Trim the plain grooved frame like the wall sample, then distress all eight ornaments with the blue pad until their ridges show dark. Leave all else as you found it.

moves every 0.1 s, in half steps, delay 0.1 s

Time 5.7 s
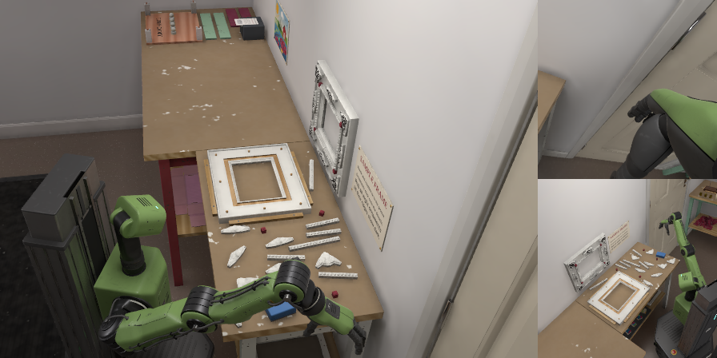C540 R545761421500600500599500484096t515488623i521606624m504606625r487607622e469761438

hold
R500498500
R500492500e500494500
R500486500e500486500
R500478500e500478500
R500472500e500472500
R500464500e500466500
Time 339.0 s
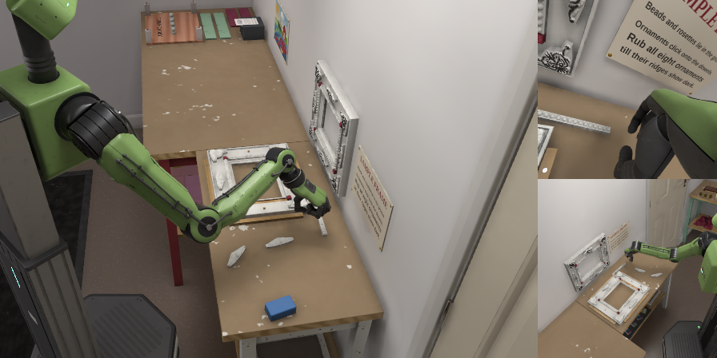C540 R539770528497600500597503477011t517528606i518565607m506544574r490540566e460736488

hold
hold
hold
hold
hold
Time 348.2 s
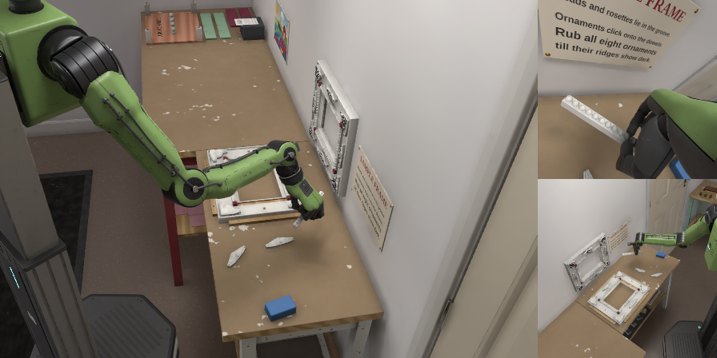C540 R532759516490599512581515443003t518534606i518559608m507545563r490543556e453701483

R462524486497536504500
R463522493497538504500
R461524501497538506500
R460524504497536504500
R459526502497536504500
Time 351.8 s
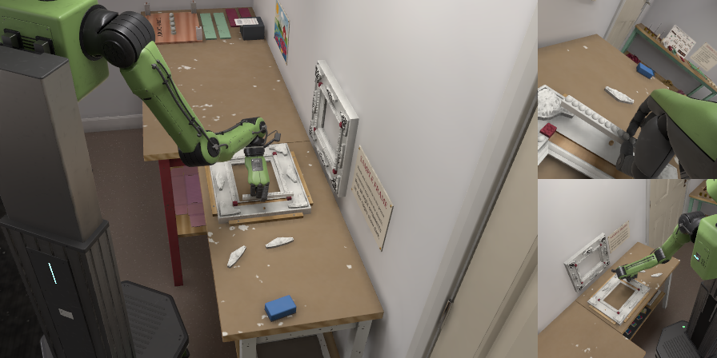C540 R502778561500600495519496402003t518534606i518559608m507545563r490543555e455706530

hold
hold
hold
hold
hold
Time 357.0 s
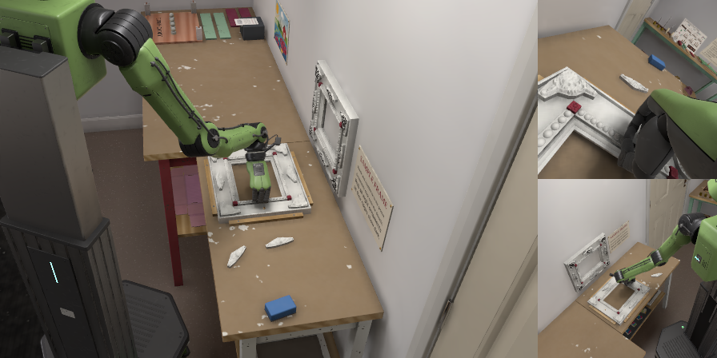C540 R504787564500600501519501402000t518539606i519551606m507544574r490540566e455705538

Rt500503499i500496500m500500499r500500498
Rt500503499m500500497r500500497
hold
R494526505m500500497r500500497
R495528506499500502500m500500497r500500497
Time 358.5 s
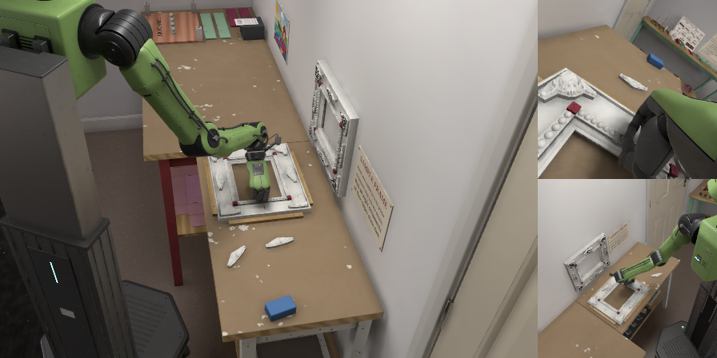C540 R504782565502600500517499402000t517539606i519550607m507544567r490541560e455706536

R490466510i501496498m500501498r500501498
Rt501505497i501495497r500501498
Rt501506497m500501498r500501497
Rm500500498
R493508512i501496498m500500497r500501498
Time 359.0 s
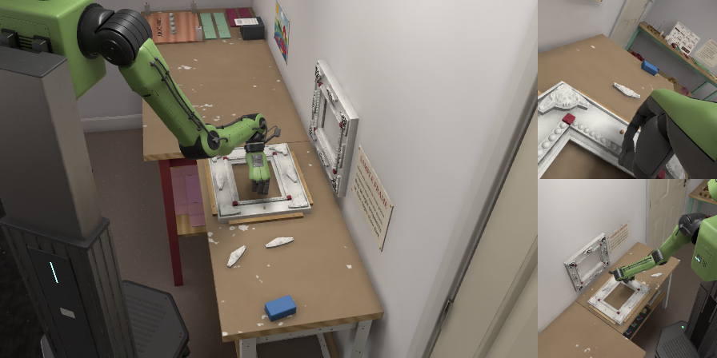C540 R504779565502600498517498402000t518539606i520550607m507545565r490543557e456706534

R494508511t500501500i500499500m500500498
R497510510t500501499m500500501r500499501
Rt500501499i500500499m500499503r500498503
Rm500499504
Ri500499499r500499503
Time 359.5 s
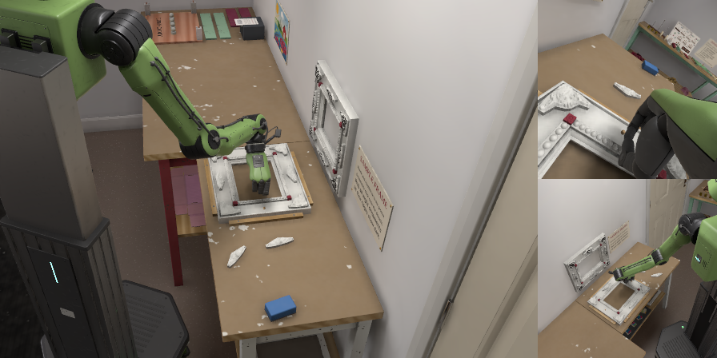C540 R504779564502600498517498402000t517539606i520551607m507544566r490542559e456706534

Ri500499500m500500502
hold
hold
R495510514
R494512515500500500500
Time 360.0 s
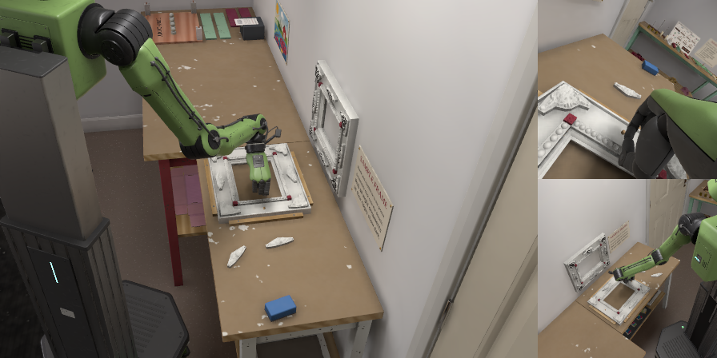C540 R504779565502600499517498402000t517539606i520551607m507544567r490541560e456706534

hold
Ri500498499m500500501
hold
Rt500503499
hold
Rt501499503i499503505m499499503
Rt500489513i497519516m499499518r500500501
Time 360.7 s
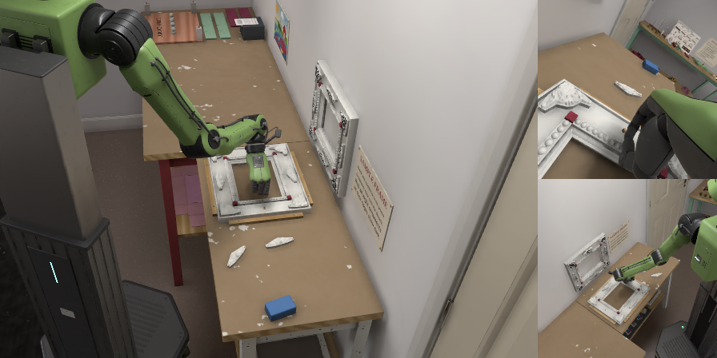C540 R504780565502600499517499401000t517539606i519551608m507543569r490541560e456706535

Rt499467519i500537519m497521546r500499503
Rt498456514i505545512m499553552r500499505
Rt499464506i505533503m499557539r500499505
Ri505519498m502540513
Rt499490498i502509498m502519500
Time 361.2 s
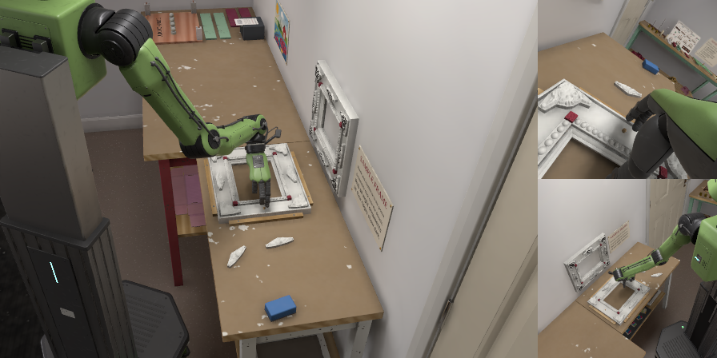C540 R504780565502600499517499401091t516493625i522602626m505596626r490540566e456706535

Rt499494499m501510499
hold
hold
hold
R494496511498498499500t500508502i501491501m500491500
R497484510497496500500t500512502i501488501m500488500
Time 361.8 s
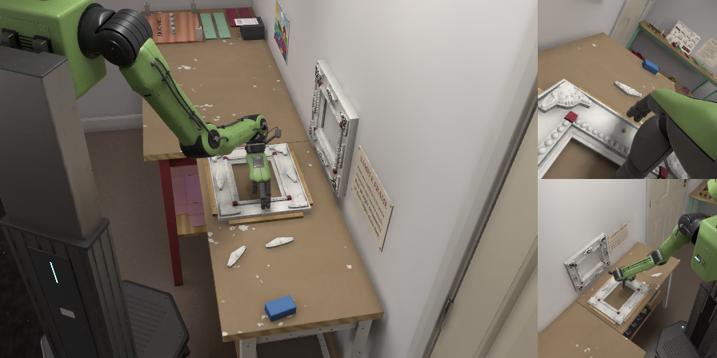C540 R504780565502600499517499402096t515488623i523604625m506606626r490540566e456706535

R504470508497492498500t500514501i500488500m500489500
R512464501497488498500t500511500i500491499m500489500
R526472482494480498500t500509500i500490500m500488500
R538488463493474500500t500511500i500488500m500488500
R545504454493470500500t500512500i500488500m500488500
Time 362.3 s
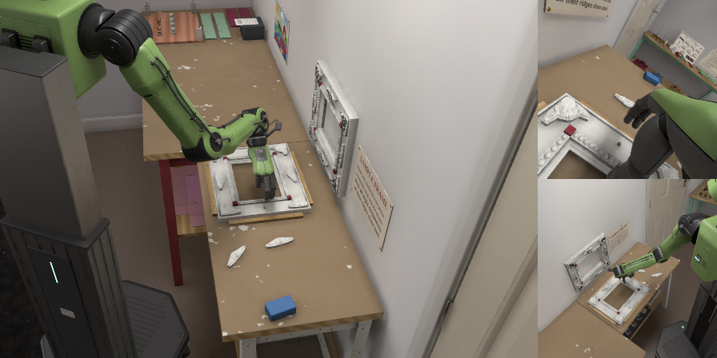C540 R510771559503600495531494405062t515507625i524584626m506585626r490540566e460704526

R545512456494468498500i500489500m500488500
R534526468497476500500t500509500i500495500m500495500
R520536480499484502500t500502500i500496500m500495500
R505530496500492500500t500503500
hold
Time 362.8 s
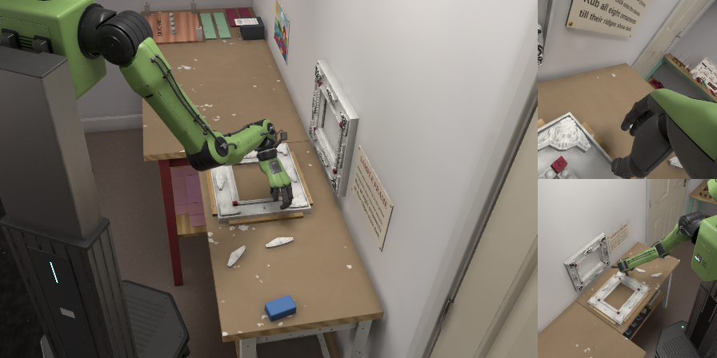C540 R518775550503600494548493413041t515518625i524573625m506574626r490540566e462702519

R494508508t500506499i500496500m500496499r500500498
Rt500502500i500499500m500499500r500501500
Ri500501500m501501500r500500501
R496506509i500502500r500500501
B497500495
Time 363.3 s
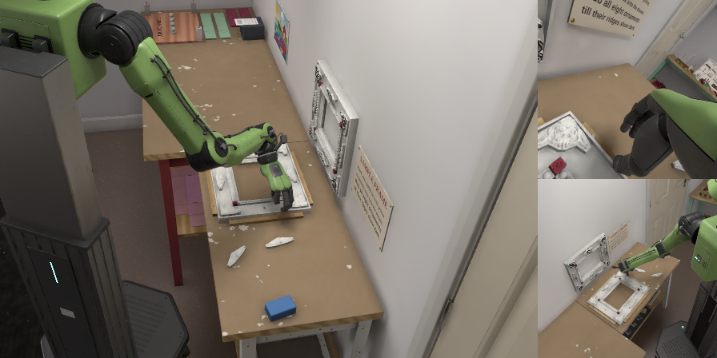C540 R518776550503600494548493413037t515521625i524572625m506572625r490540566e462702518

B489500481
B479501465
B474501456
R489504498 B477501463
B488500481
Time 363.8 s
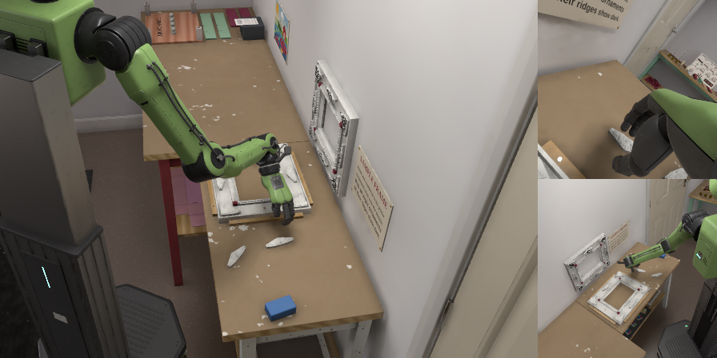C540 R518776527502600494539493408038t515520625i524573625m507573625r490540566e457702499

R493506524
hold
R499512525497500501500
R497510510
hold
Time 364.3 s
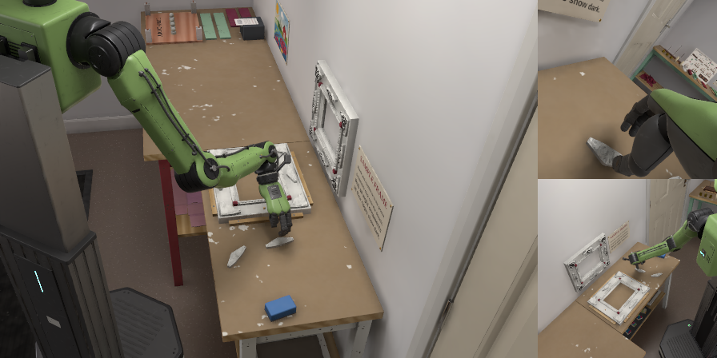C540 R517775524502600493538493408038t515520625i524573625m507573625r490540566e457702498

hold
hold
hold
hold
hold
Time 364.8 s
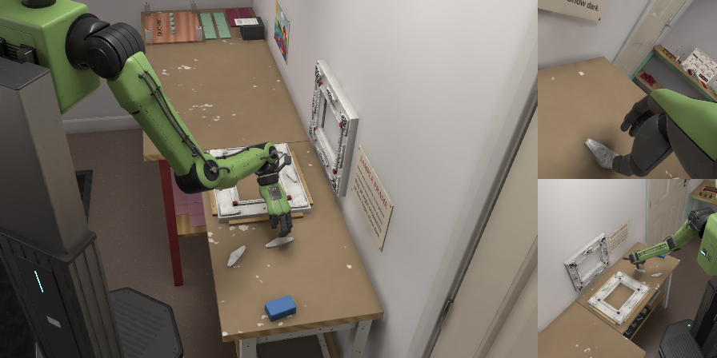C540 R517775523502600494538493408038t515520625i524573625m507573625r490540566e457702498

R491540511504500500500
R491568511509500501500
R490558513
R495528513503498499500
hold
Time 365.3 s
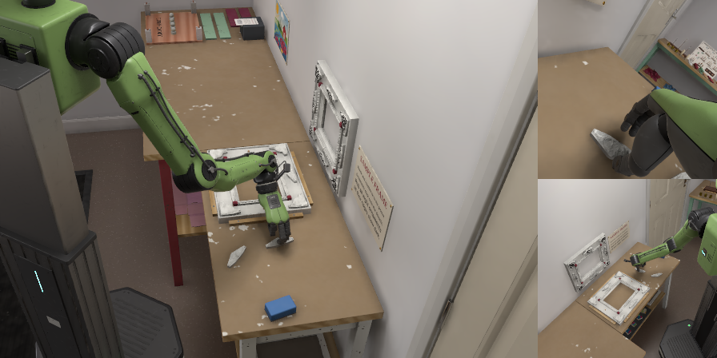C540 R516783523501600498538498407038t515520625i524573625m507573625r490540566e455703500

hold
hold
hold
hold
R497510512
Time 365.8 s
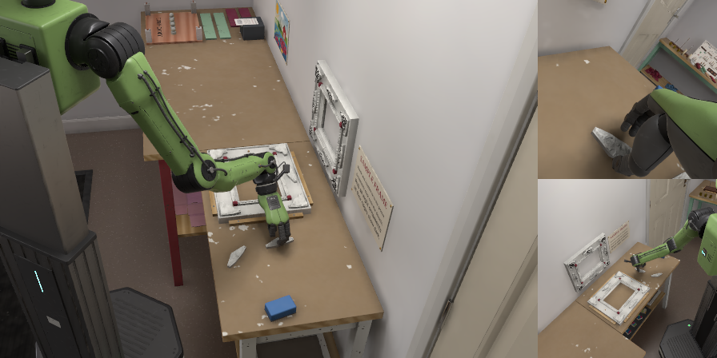C540 R516784523501600499538498408038t515520625i524573625m507573625r490540566e455703500

hold
hold
hold
R498510511498502499500
R501512510
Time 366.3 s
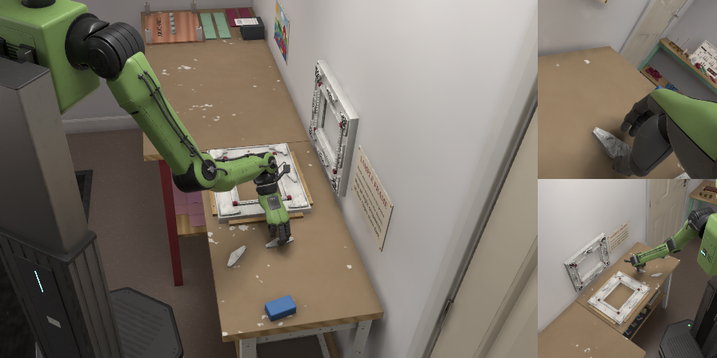C540 R516784523501600498538498407038t515520625i524573625m507573625r490540566e455703500

R501516510
R498522511500500500500
R497524510502500501500
R497522510
R497520510
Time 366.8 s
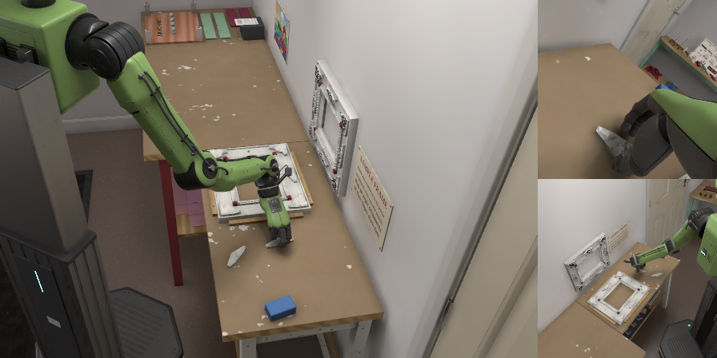C540 R517787523500600500537500407038t515520625i524573625m507573625r490540566e456703502

R497516510500500500500t500506500i500495500m500495500
R497514510
Rt500506500i500495500m500495500
Rt500506500i500494500m500494500
Rt500505500m500494500
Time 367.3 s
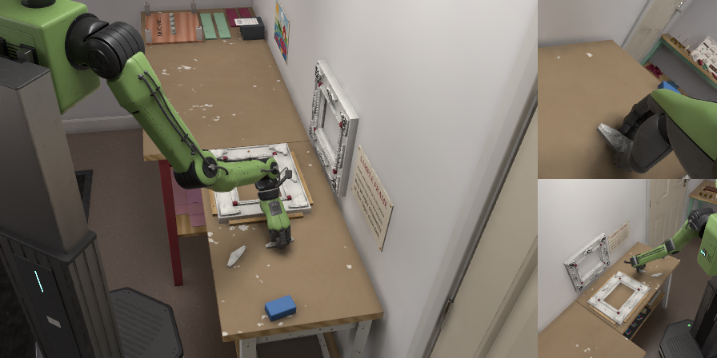C540 R517789523500600500537500407027t515526625i524567626m507568626r490540566e455704503

Rt500502499i500499499m500499499
R497508510t500509497i499497498m499498498r500500499
Rt501516495i499494498m499495497r500500497
Rt502519494i499492498m499492497
Rt502517495i499491498r500500497
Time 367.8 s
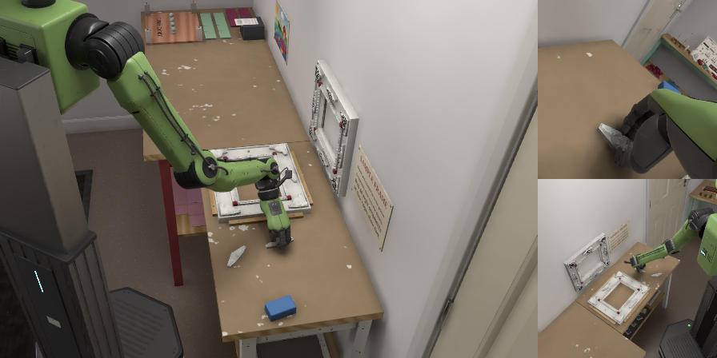C540 R517789523500600500537500407024t515528624i524567625m506567625r490540564e455704503

Rm500491497r500500497
hold
Rr500500497
hold
Rr500501497
hold
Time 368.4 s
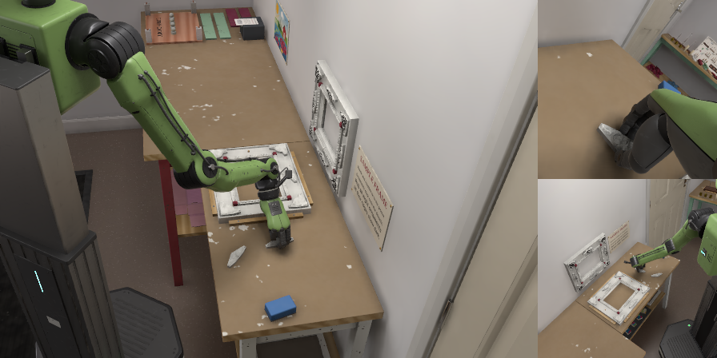C540 R517789523500600500537500407023t515528624i524567625m507567625r490540559e455704503

hold
R498506508r500501498
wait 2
Rr500501499
hold
R497500510
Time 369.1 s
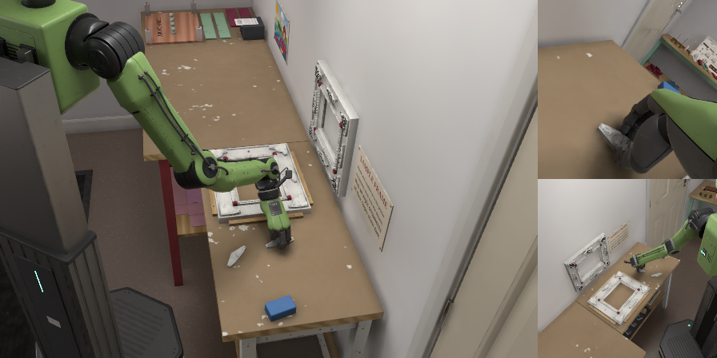C540 R517789523500600500537500407023t515528624i524567625m507567625r490543556e456703503

R496488511497500498500
R495472513495502497500
R493456519494504494500
R492442530492508493500
R488436549493514496500
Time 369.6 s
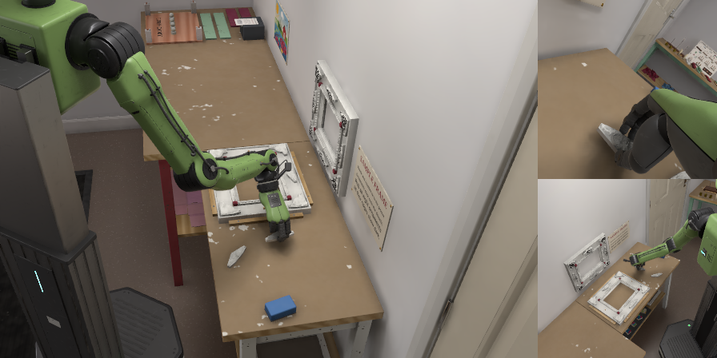C540 R516778524503600496534495406023t515528624i524567625m507567625r490543556e456703500

R479450564496522500500
R466478578500530500500
R463502576502530501500
R468516567501526503500
R478518550501516503500
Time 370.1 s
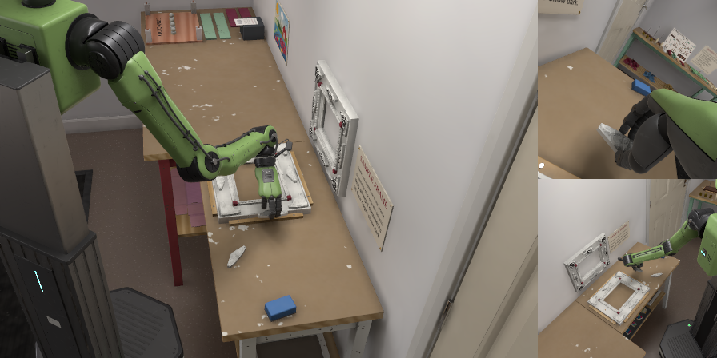C540 R509771539500600495510495401023t515528624i524567625m507567625r490543556e456704513

hold
R496510519
hold
hold
B500500505
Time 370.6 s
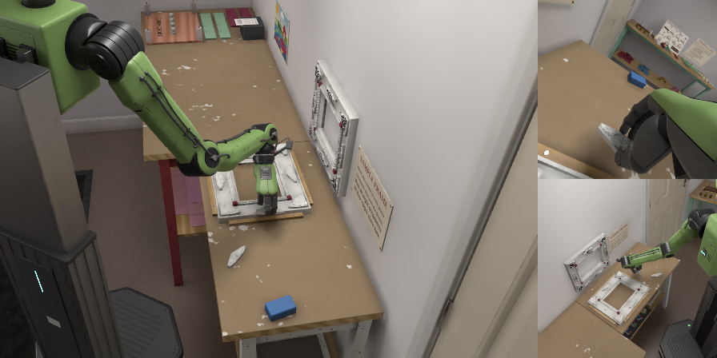C540 R509772540500600496509496401023t515528624i524567625m507567625r490543556e456704515

B502500518
B503500534
B504500540
R497508519 B503500531
hold
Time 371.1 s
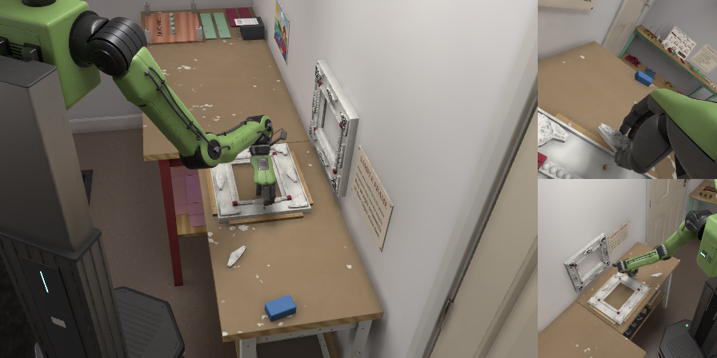C540 R506772556500600496520496402023t515528624i524567625m507567625r490543556e456704525

hold
hold
hold
hold
hold
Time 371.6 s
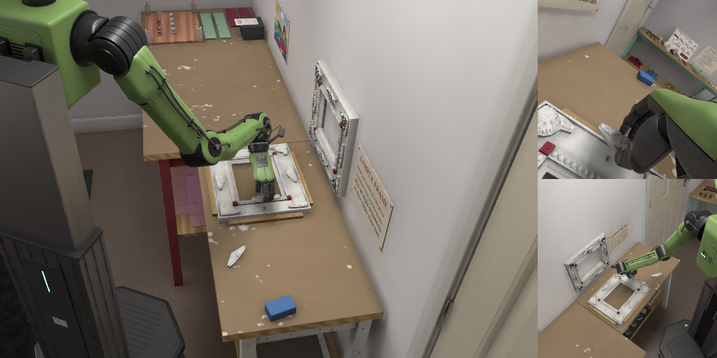C540 R506772555500600496519496402023t515528624i524567625m507567625r490543556e456704525

hold
hold
R487540515502502501500t501516496
R484570518506502502500
R484560518504502501500
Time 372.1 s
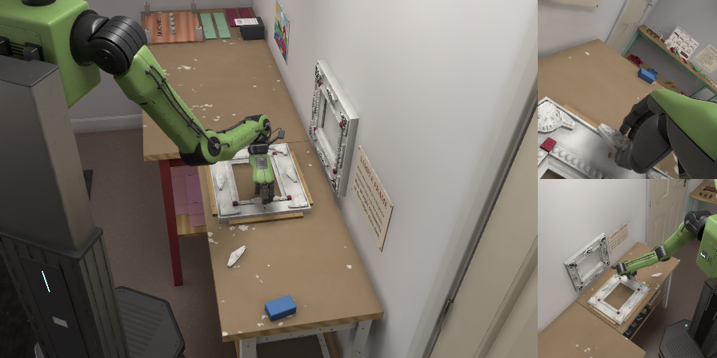C540 R505778556499600498518498402024t515528624i524566625m507566625r490543556e455704527

hold
hold
hold
hold
hold
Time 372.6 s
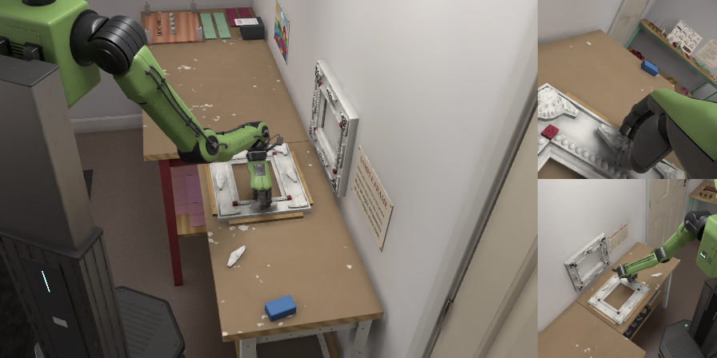C540 R504781556499600499518500402024t515528624i524566625m507566625r490543556e454705528

R498508516
R498508516500500500500
R498506516
hold
hold
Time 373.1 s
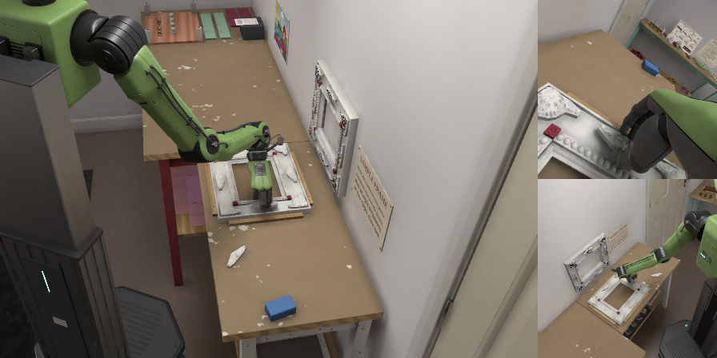C540 R504781557499600499518500402024t515528624i524566625m507566625r490543556e454704529

hold
R499510509498500499500
R501512506
R501514506
R499512509
R496512512
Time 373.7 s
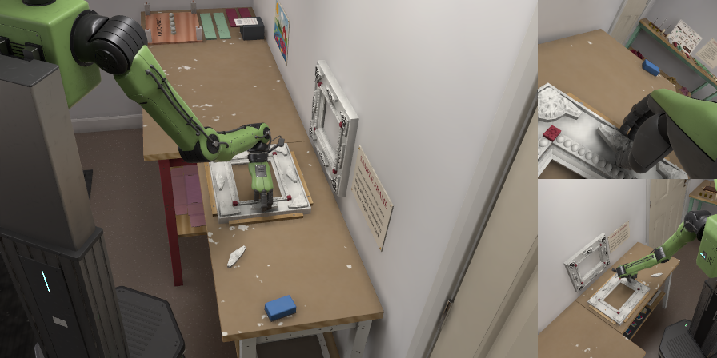C540 R505782556498600499517499402024t515528624i524566625m507566625r490543556e454704529

R496510512500500500500
R497510510
R497510510
hold
hold
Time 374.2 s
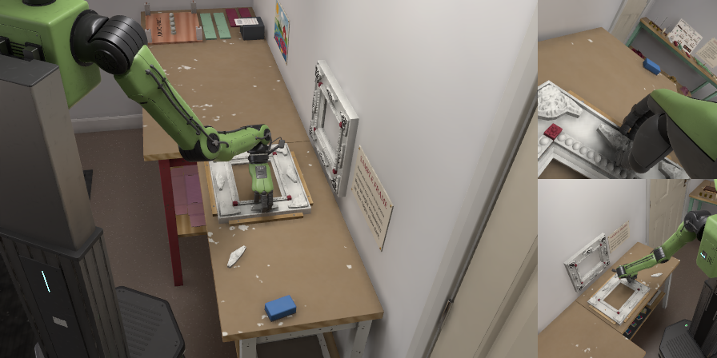C540 R505783556498600500517500401024t515528624i524566625m507566625r490543556e454704530

hold
hold
hold
R496504509
hold
hold
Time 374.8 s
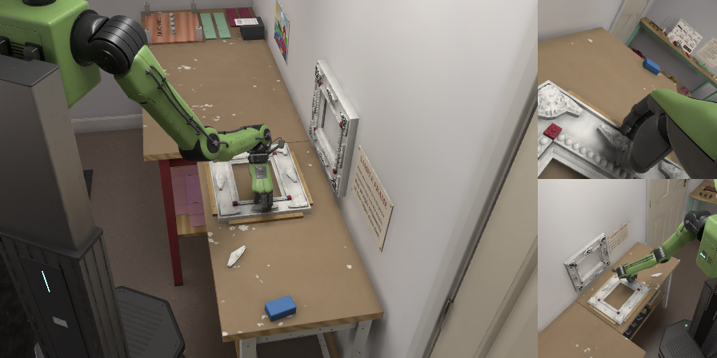C540 R505783556498600499517500401024t515528624i524566625m507566625r490543556e454704530

hold
Rt500508498i499495499m500496499
Rt500501500i500499500m500499500
R497504508t500498500i500502500m500501500
Rt500497500i500503500m500503500
R497504508498500499500t500497500i500504500m500504500
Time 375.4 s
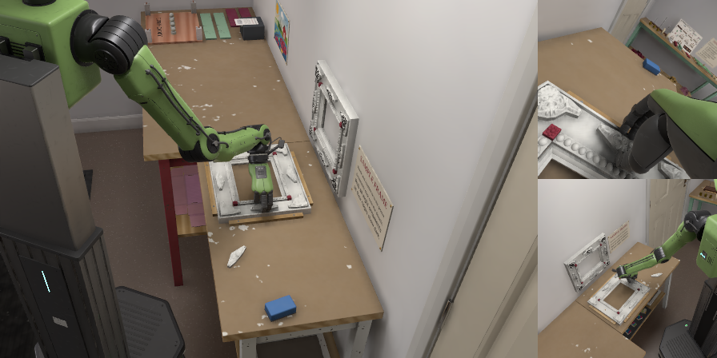C540 R505783556498600499517500401028t515525625i524568625m507568625r490543556e454704530

R497502508
R496496509
R497490510498500496500
R496486512t500499500r500499502
R496486512499498494500r500499505
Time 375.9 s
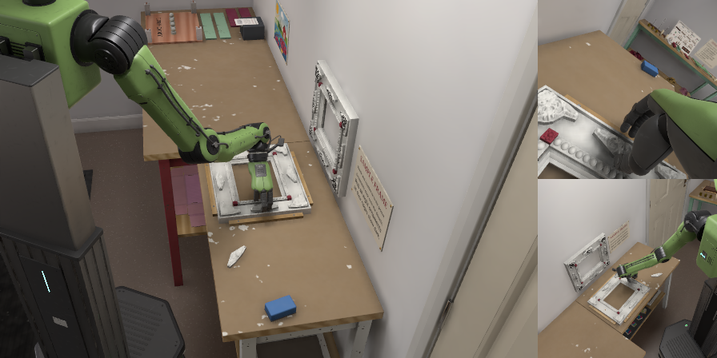C540 R505780555500600498517498401033t515523625i524571625m507571625r490543556e455704528

R495494514r500499505
R495502514r500499505
Rr500499505
Rr500499505
Ri500501500
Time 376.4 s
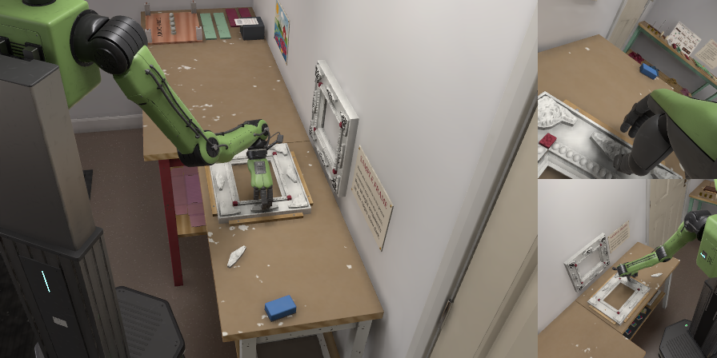C540 R505778555501600499518499402034t515522625i524571625m507571625r490541565e454705526

Rt515507500i501510501m500505501r500499503
Rt540525492i502535497m500526504r500498516
Rt551546477i503559482m499550499r497524547
Rt538560461i502558474m498564485r493576548
Rt503562454i501538476m498551479r493599520
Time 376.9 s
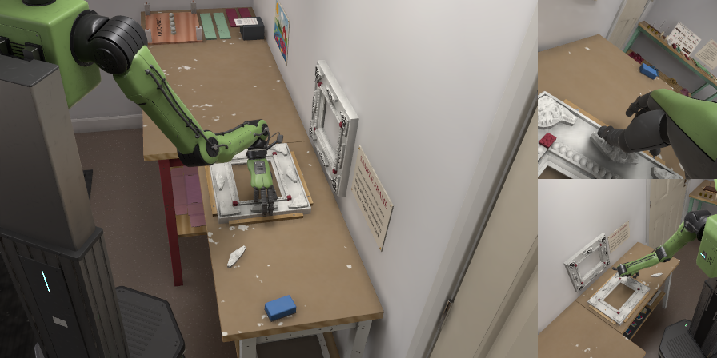C540 R505778555501600499518499402043t572573598i527633608m506629621r486582621e454705526

Rt489540469i500516486m498529482r495584485
Rt489519485i499502498r499532485
Rt495503499i496488511m499499500r500508494
Rt498487509i490460526m499458517r501475515
Rt489472513i491429526m500412502r504432512
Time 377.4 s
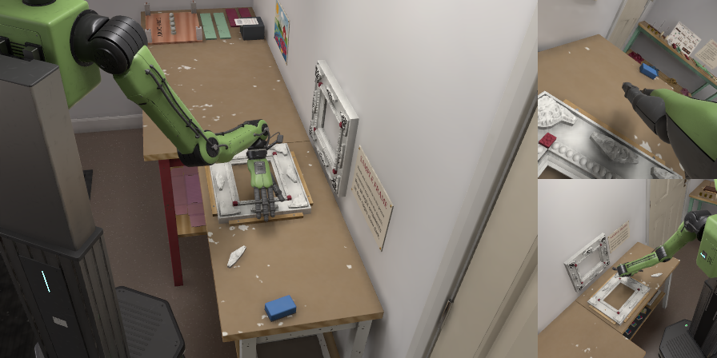C540 R505778555501600499518499402018t558600579i522628612m504638615r483635607e454705526

Rt478459509i495421513m502406466r506406479
Rt469455497i499448502m503440452r506427453
Rt476468493i500477497m502480463r503467451
hold
Rt493495497i500497499m500499495
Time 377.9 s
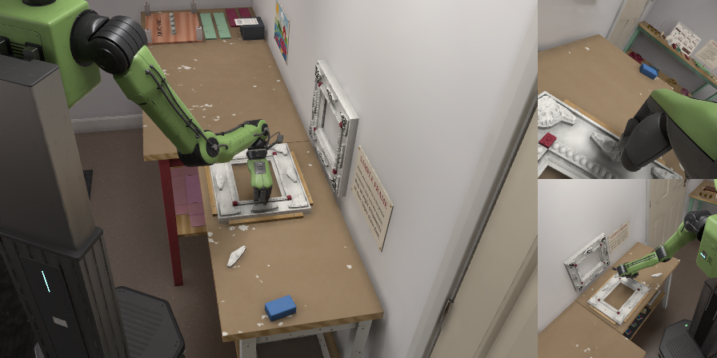C540 R505778555501600499518499402000t525548582i516554626m506544577r490540569e454705526

Rt496496499i501494498r500500497
R497516515500500500500
R495524516503498500500i501496499
R493526517i500499500
R495522514
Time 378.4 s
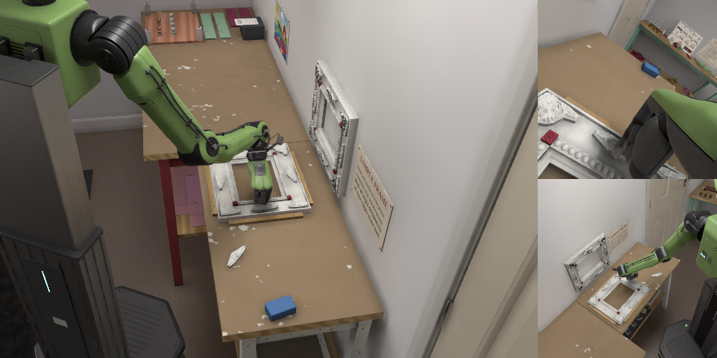C540 R505780555501600500518500402000t521544581i517548625m506544574r490540566e454705527

R496522512500500500500
R498524513
R497528515500500500500
R497530518503500500500i499504501
R498528520i499505502
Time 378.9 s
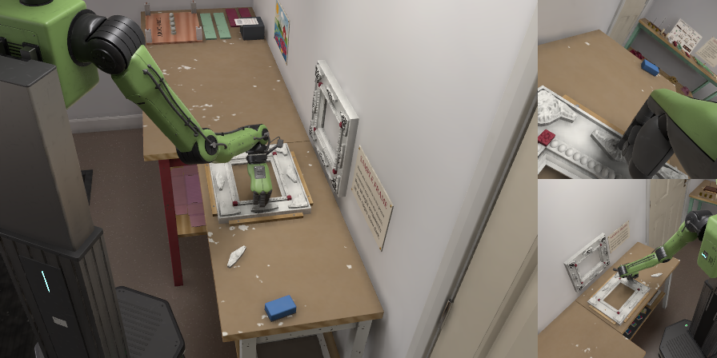C540 R505782554501600499516499401000t521543581i519540622m506544574r490540566e454704528

R498526526504498501500i499506502
Ri498510504
hold
R498524533i497514506
Ri497515506
R498520530504494501500i497517506
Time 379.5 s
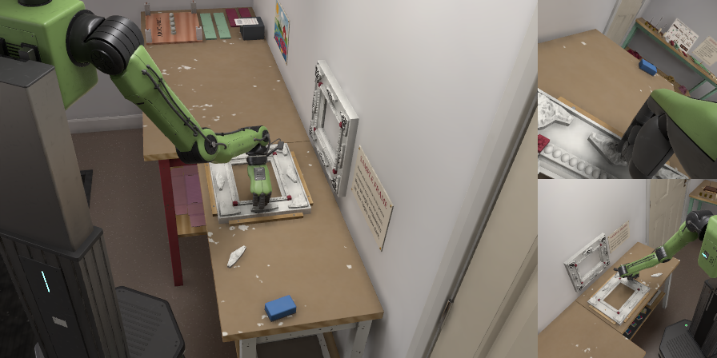C540 R505782553501600499515498401000t521543581i519538620m506544574r490540566e455704529

R498502523500496500500i497517506
R498484513497500498500i497518506
R497484508495502496500i497515505
R495492506i500502501
R491502506i501494498
